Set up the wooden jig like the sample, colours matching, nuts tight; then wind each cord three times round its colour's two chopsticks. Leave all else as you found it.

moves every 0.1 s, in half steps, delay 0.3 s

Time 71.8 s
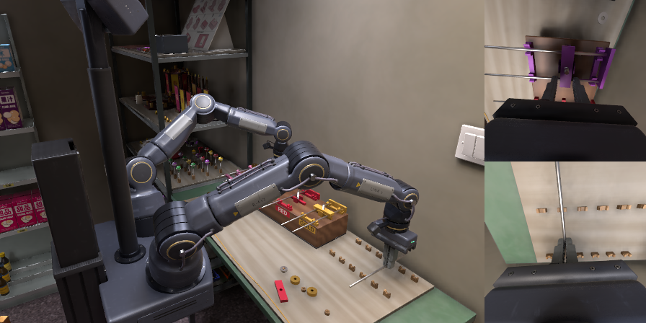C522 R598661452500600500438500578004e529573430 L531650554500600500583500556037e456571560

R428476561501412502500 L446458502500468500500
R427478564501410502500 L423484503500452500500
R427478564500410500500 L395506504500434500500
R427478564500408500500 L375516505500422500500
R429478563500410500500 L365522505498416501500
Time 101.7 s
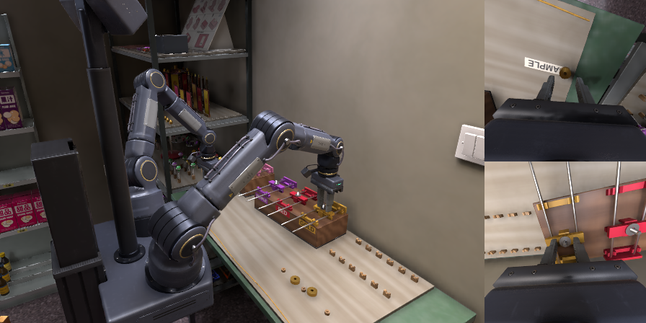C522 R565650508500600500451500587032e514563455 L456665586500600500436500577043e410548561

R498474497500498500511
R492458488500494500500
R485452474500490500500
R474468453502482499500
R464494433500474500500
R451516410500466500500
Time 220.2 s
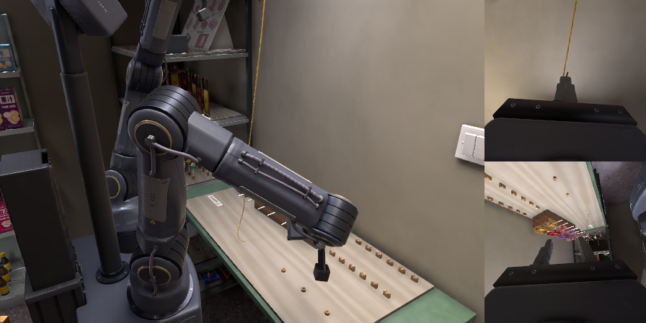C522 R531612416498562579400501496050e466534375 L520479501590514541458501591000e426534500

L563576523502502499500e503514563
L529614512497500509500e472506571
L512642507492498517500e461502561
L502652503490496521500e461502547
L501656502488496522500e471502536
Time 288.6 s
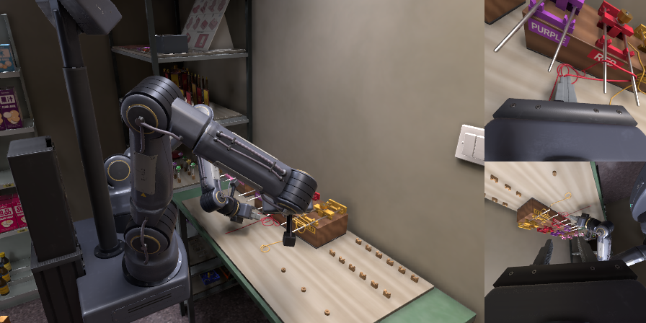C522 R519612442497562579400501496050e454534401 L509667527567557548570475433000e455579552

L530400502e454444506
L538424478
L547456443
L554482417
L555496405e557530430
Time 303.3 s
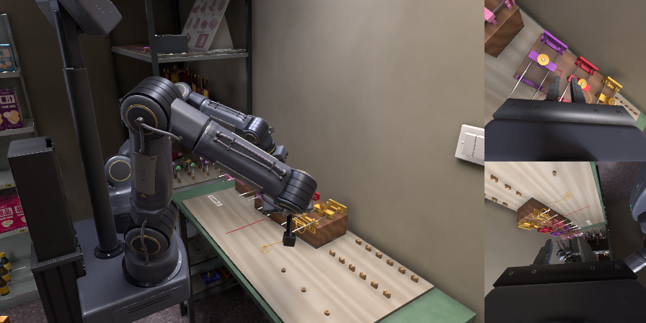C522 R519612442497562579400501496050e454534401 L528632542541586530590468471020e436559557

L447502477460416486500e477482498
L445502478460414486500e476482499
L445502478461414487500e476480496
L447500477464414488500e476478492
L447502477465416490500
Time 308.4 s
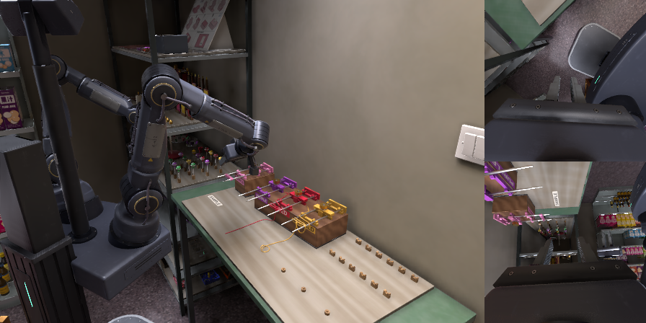C522 R476611541455562564418501442050e443534471 L389635568500600500485500401020e323534559

hold
hold
hold
hold
hold
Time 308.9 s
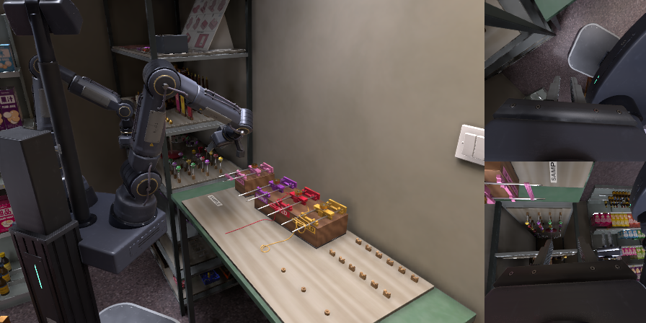C522 R466611560451562561423501437050e439534488 L377635582500600500492500400020e313534567

hold
hold
hold
hold
L497504499
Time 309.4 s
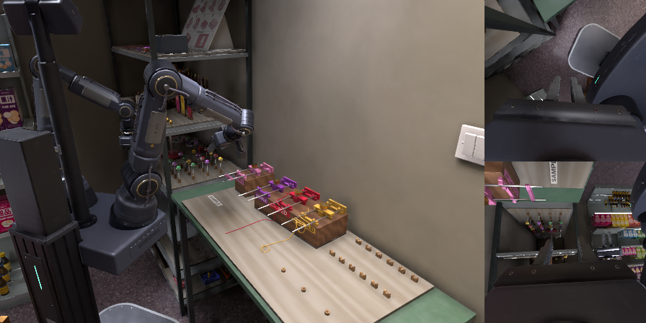C522 R467612560451562561422501437050e439534488 L378635581500600500492500400020e313534568

R497496499e494512494 L497512499e500514500
Re489522490 L499522498e500526500
Re485532488 L499530498e499534498
Re485532488 L499532498e499536498
Re485536488 L497536499e499540498
Re486538490 L497538499e499540498
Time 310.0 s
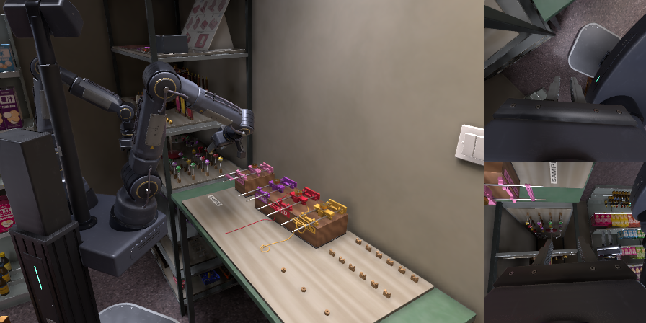C522 R467611560451562561422501437050e437538487 L378639581500600500492500400020e313538568

Re489536490 L497536499e500538500
R499500498e490534492 L498534497e500536500
Re493528493 L498528497e500530500
L499520498e500520500
Le500510500
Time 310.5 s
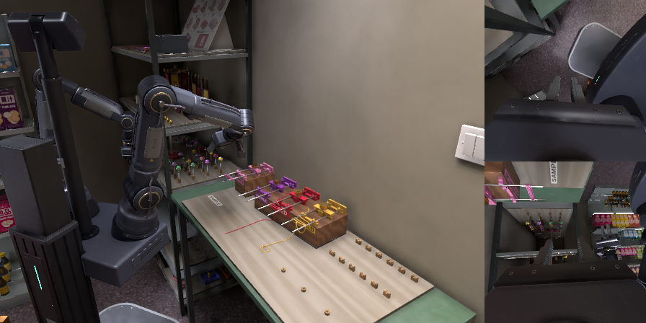C522 R467611560451562561422501437050e434547484 L378648581500600500492500400020e313548568

L497502499
L497500499
hold
hold
hold
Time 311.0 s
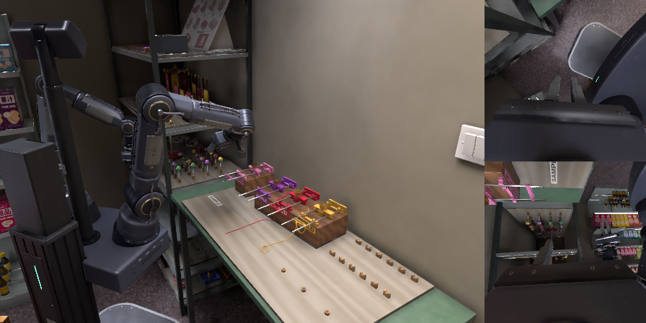C522 R467611560451562561422501437050e433550484 L378651581500600500492500400020e313550567

Le505498492
Le508494483
Le510492479
Le510492479
L499502498
L500512500499500496500
L501530504500500488500
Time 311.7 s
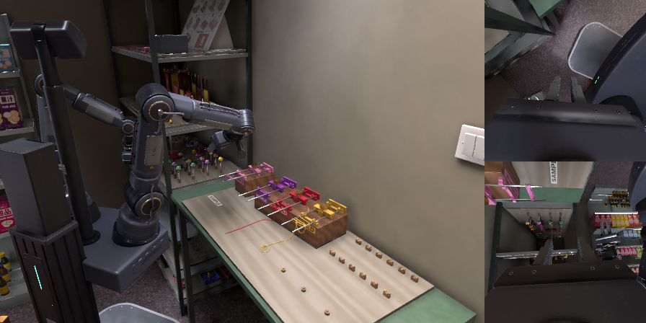C522 R467611560451562561422501437050e434550484 L378651581500600500492500400020e315549564

L505556511497500478500
L507582514498500468500
L510604520497500459500e529520552
L511614521495500453500e532538586
L510608522497500454500
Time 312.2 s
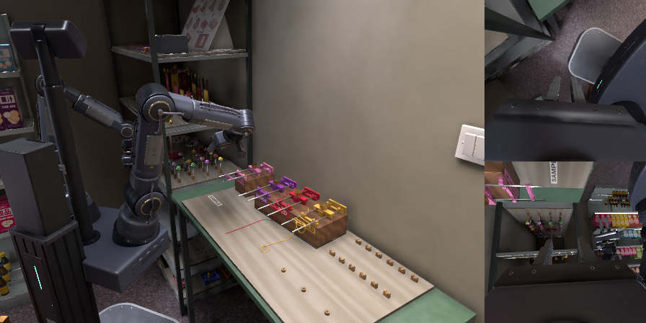C522 R467612559451562561422501437050e434550484 L379660583511599499492500400020e317550567

L509600521497500459500
L508594519498500461500
L509596518497500459500
L510598520499500458500
L512602526496500457500
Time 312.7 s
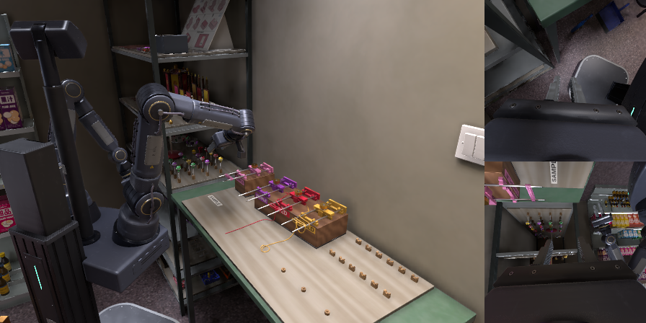C522 R467612560451562561422501437050e434550484 L382689588548587495492499400020e318569597

L510608534497500459500e356740551
L510606544498498463500e356738503
L508598549499500472500
L507586558500500481500
L504580562500500488500
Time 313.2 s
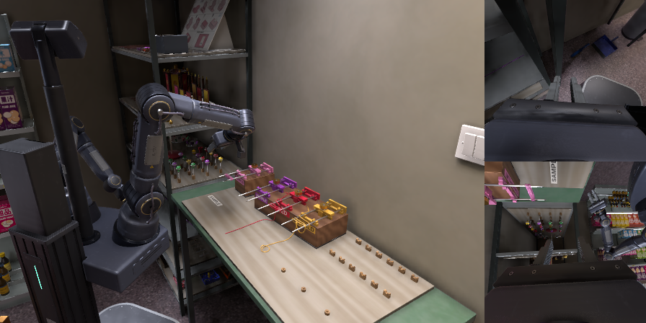C522 R467612560451562561422501437050e433549484 L385713595573568494492500400020e288623617

L505574563
L507570565501498497500
L507564565
L505562566
L503546553
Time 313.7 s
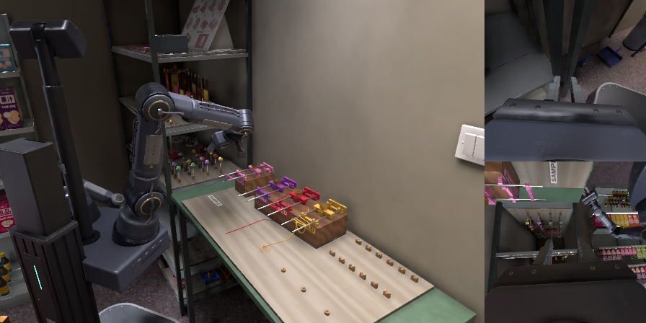C522 R467611560451562561422501437050e434549484 L387734610581558493491500400020e273662602

L503532534
L502516518
hold
hold
L499498498500500500500
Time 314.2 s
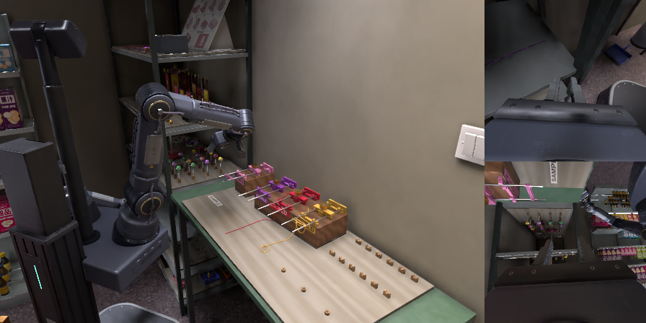C522 R467612560451562561422501437050e434549484 L388747623582557494492500400020e279675598

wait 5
L502500499
hold
hold
hold
L512498504500502500504
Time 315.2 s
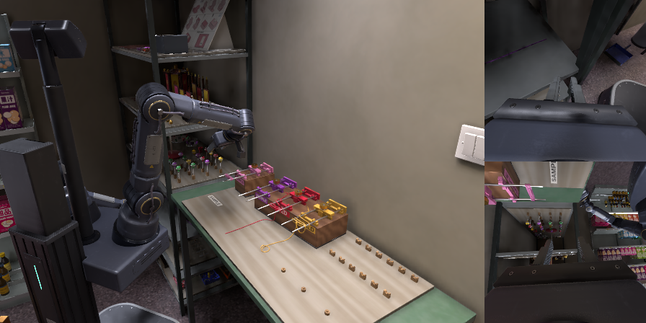C522 R467612560451562561422501437050e434549484 L388748623582557494492500400020e279675598

L525500510500506500500e527510511
L548500519500510500500e550516518
L563504523500512500500e567518523
L572502527499512498500e582510530
L576504529501512497500e591502534
L575502530501508497500e592494531
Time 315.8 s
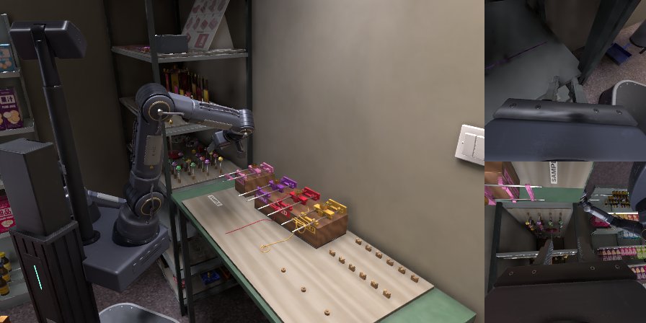C522 R467611560451562561422501437050e433550483 L395748626581557489487500401024e288677601

L576502532502506499500e596492526
L573504531e594496515
L574504533e598496510
L566506528e593496504
L553506523e580498498
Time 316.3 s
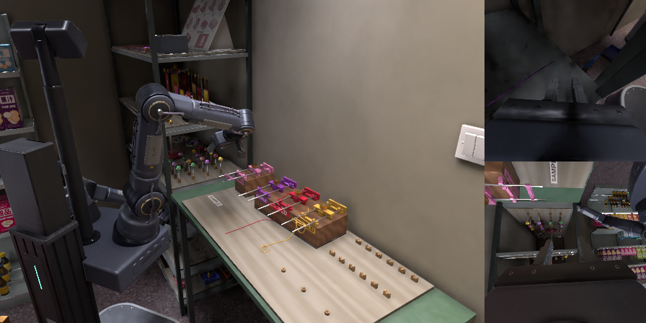C522 R467612560451562561422501437050e433549483 L414749634581556483479500402024e312677608

L534512511
L518518502
L504516499
L500508500
hold
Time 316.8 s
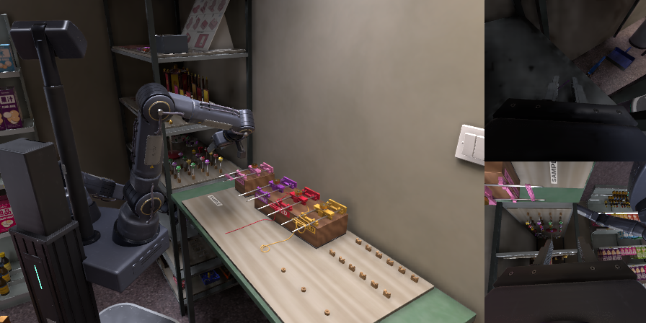C522 R467612560451562561422501437050e433549483 L428752640581556483479500402024e330677607

hold
hold
L500502500500500500476
hold
hold
hold
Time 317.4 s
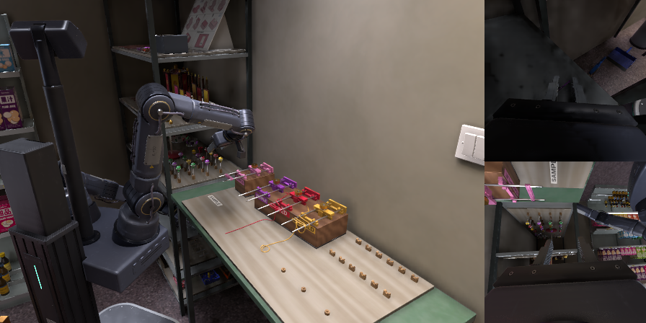C522 R467612560451562561422501437050e433549483 L428753640581556482479500402024e331678607

L499502498
hold
hold
hold
L496498498
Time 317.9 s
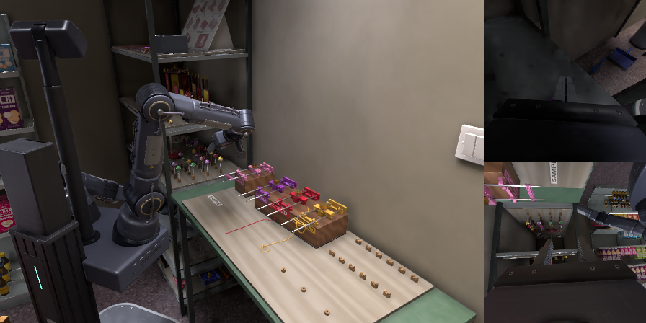C522 R467612560451562561422501437050e433550484 L428753640581555483479500402000e331678607

L492488498
L484482501
L474482505
L474488505
hold
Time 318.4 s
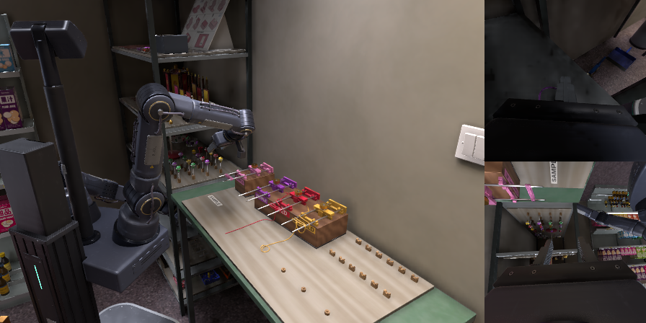C522 R467612560451562561422501437050e433550483 L428752640581556483479500402000e328677608

hold
hold
L487498494
L470496491
L446494487
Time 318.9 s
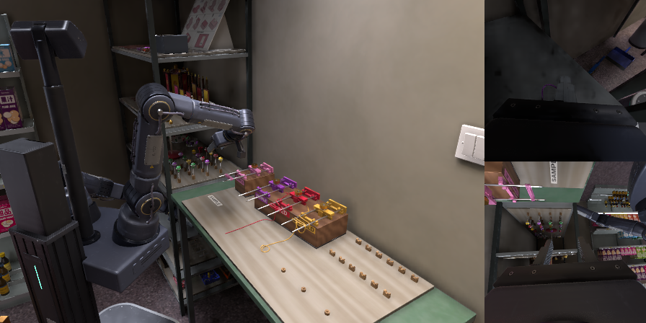C522 R467612560451562561422501437050e433549483 L424750641581556483479500402000e325676609

L430494484
L417494482
L415492479
L416492478
L415490479
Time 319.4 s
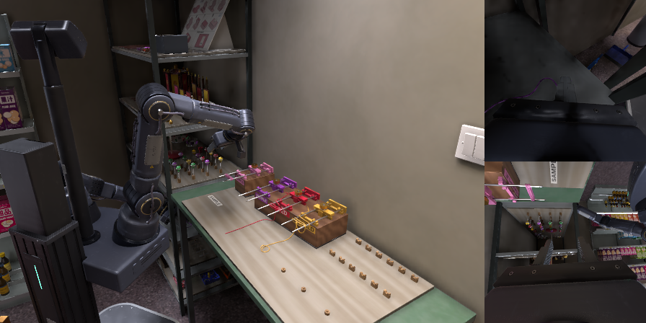C522 R467612560451562561422501437050e433550483 L410749638581556483479500402000e309674610

L418490480
L423490481
L440492484
L457494490
L480498494
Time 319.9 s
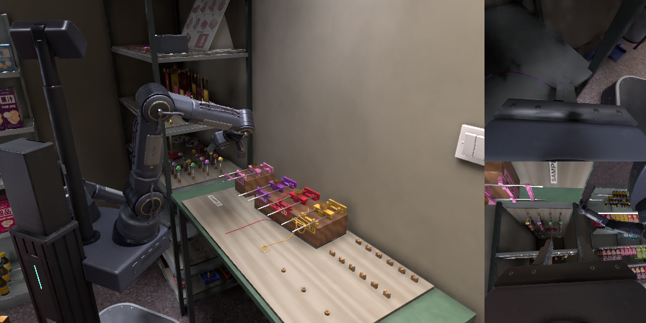C522 R467612560451562561422501437050e433550483 L388747632581556483479500402000e288670606

hold
L501498497
hold
hold
L496494493502500506500
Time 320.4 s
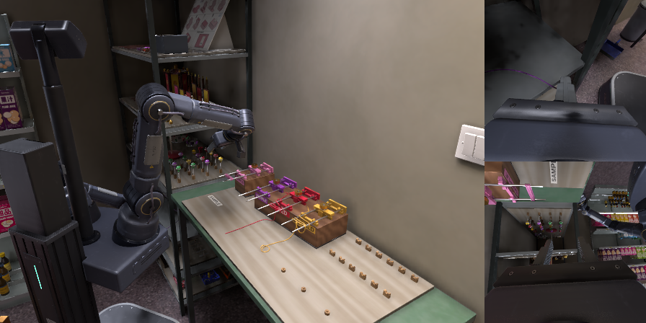C522 R467612560451562561422501437050e433550483 L384747631581556483479500402000e283669604

L492488484503500515500
L484476468507500529500
L477468453509500539500e518362560
L473462444511500546500e556328568
L471460440509502547500
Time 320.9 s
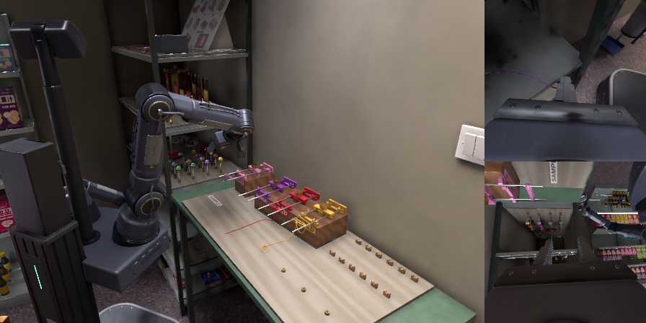C522 R467612560451562561422501437050e433550483 L382744628575564484479500402000e283659609

L469458441509502547500
L469458446511500546500
L469456449511500546500
L470456450511502546500
L471440448512510545500
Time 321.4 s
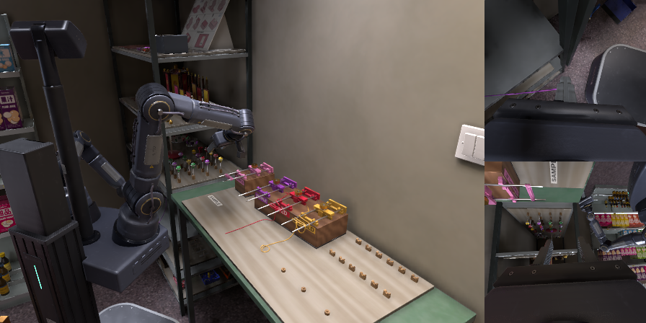C522 R467612560451562561422501437050e433549483 L375735613543590491478500402000e312613621

L475420443514518543500
L479400442513532539500
L492384448511548528500
L503376460508560516500e464392409
L511370466505568508500e411404434
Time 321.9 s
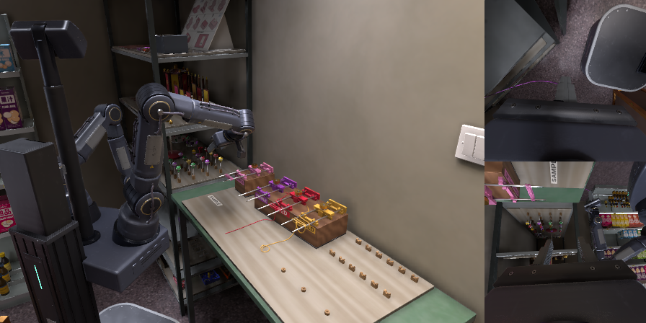C522 R467612560451562561422501437050e433549483 L368716600508600500466502406000e353580598

L515370471502570503500e383420449
L517366475502572503500e377436451
L517366475502574503500
L517364475502574503500
L519366474501574502500
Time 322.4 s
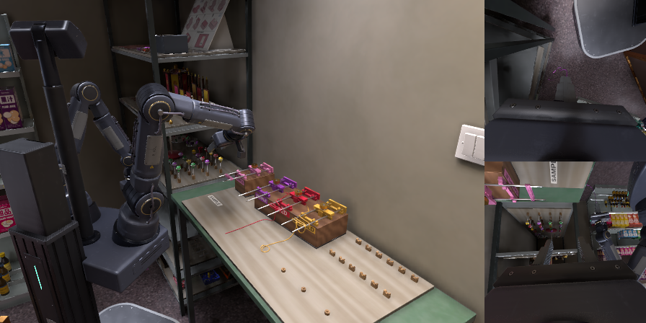C522 R467612560451562561423501437050e434550484 L372680591502600504417504444000e333557579

L519364474502574503500
L517366472502572503500
L517368472502570503500
L515376476502568503500
L513394480502558503500
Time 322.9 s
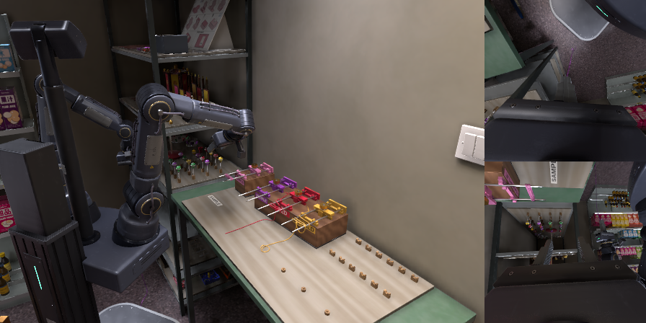C522 R467612560451562561423501437050e434550484 L376646585503600506400503503000e310550565

L511424483502542503500
L507448488499528503500
L503472493499516503500
L501486497
L499496498500504500500
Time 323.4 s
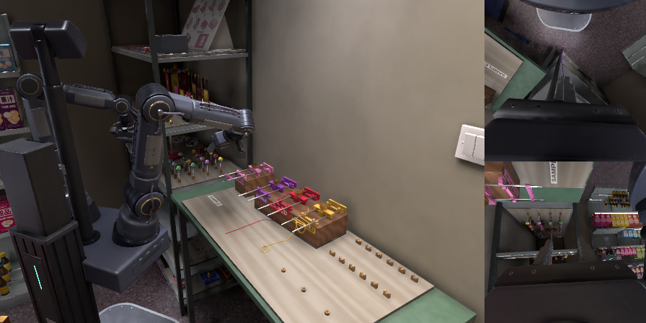C522 R467612560451562561422501437050e434550484 L379626581504600507408501540000e303549559

hold
hold
L499498498
hold
B500497495
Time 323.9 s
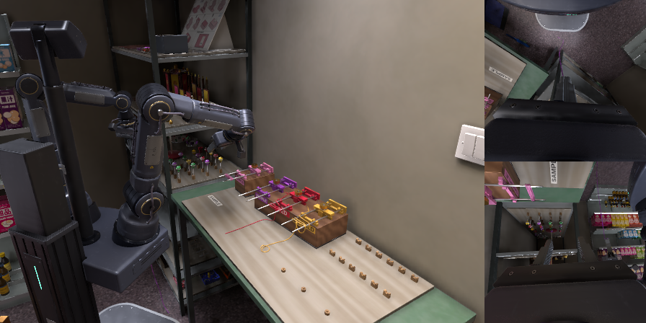C522 R467612560451562561422501437050e434550484 L379625581503600506410500544000e303549559

B500491484
B499483470
B498476457
B497469445
B496464435
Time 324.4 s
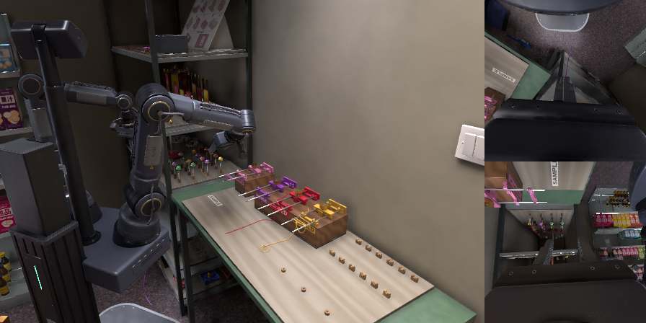C522 R474611552454562564419501441050e436550479 L388625577504600506413501549000e308549560

B496459426
B495457421
B495456420
B495456420
B496458425
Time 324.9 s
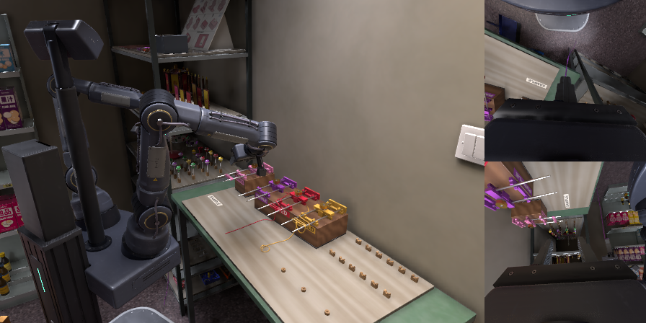C522 R496612516469562572408501460050e443550452 L418624560505600505425500566000e338549560

L497500502 B496461428
B496466439
B497471448
B498478460
B499486473
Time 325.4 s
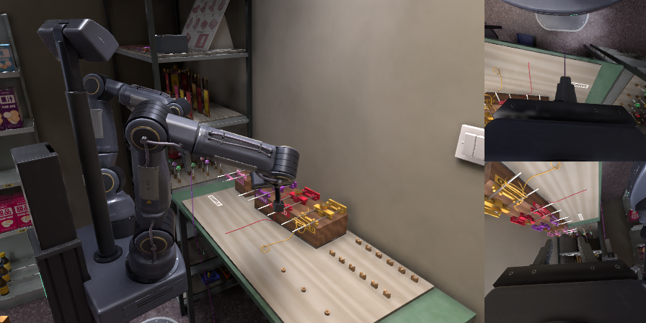C522 R512612468489562578401501486050e444550421 L448625531506600504445500583000e371549552

B500494488
hold
hold
hold
hold
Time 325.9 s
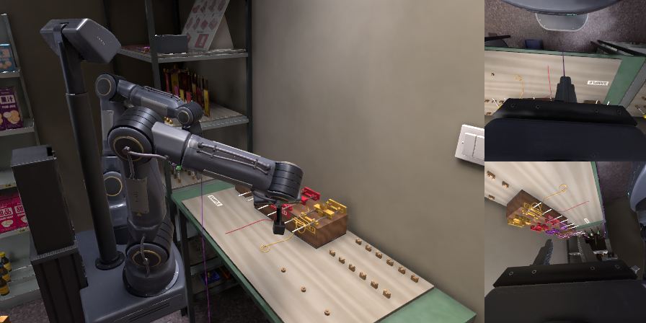C522 R514612453496562579400501494050e442550411 L455625521506600503452500588000e380549548

hold
hold
hold
hold
hold
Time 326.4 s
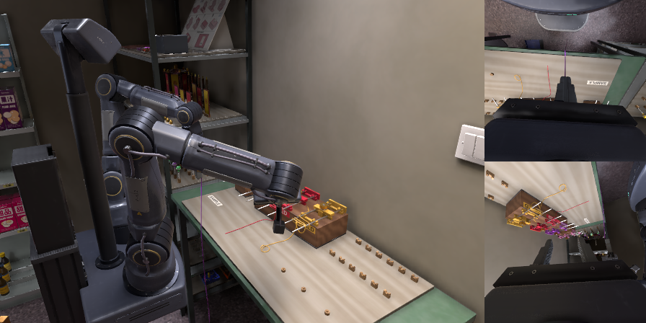C522 R514612453495562578400501494050e443550411 L455625521506600503452500588000e380549548

hold
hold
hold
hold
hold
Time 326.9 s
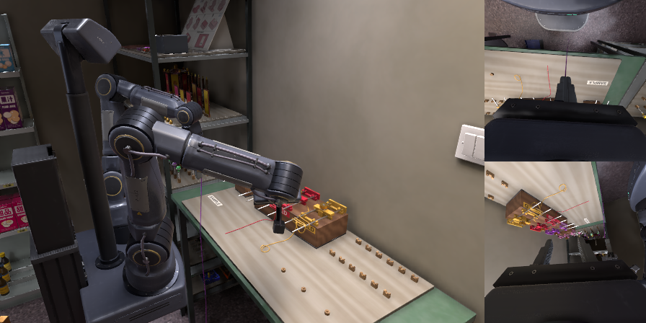C522 R514612453495562578400501494050e443550411 L455625521506600503452500588000e380549548

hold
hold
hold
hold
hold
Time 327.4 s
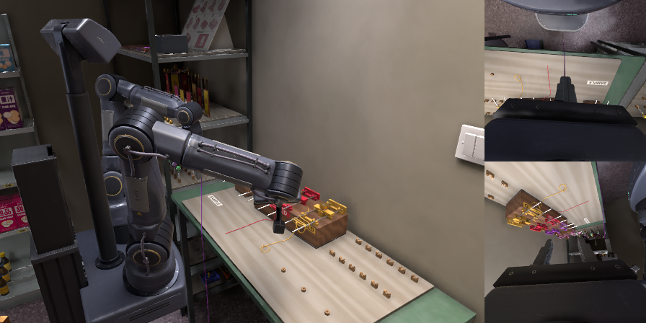C522 R514612453495562578400501494050e443550411 L455625521506600503452500588000e380549548

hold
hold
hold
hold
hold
